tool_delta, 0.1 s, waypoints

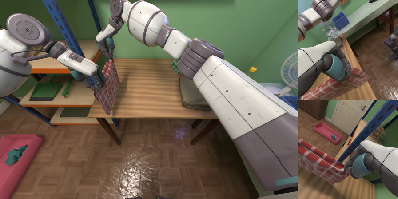R -247 351 627, 0 100 0, -100 0 -1, 0, tips 18 53 153, 30 61 154, 6 68 152. L -250 353 348, 0 100 0, -100 0 2, 0, tips 20 -48 152, 26 -69 154, 5 -68 153. Base. Head 0 52. Camera 1384, 0 78 62, 100 0 0

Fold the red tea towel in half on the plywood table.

R503488510502500500500t508534484i499476488m501493497 L503488521501500500500t505469486i503522491m501510495 B500500500 E496499
